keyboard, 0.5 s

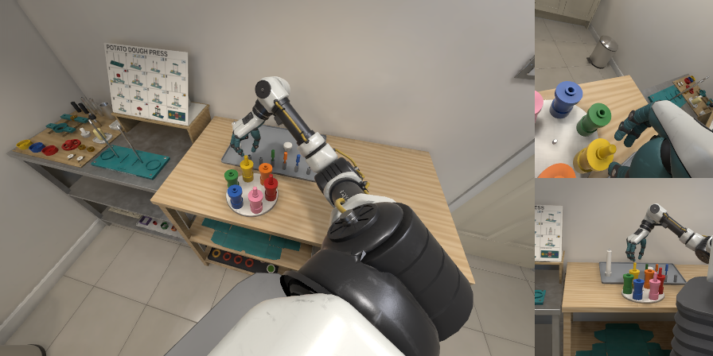R -68 487 531, 0 100 0, -96 0 -28, 27, tips 15 26 124, 25 68 126, 6 68 125, -10 41 60, -22 39 55. Base. Head -44 50. Camera 648, 0 77 64, 100 -1 0

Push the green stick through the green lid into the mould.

> d60 f7 w44 e3 index -1 -1 0 ring 0 -1 4 little 0 0 3
